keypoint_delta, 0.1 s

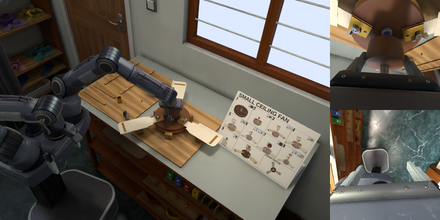R -345 801 602, 0 100 0, -39 0 -92, 110. L 29 1061 1121, 10 83 55, -98 0 18, 90. Base. Camera 1201, -1 69 72, 100 1 0

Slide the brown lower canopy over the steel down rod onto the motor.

R500500500 L500522500510500498490499501 B500500500
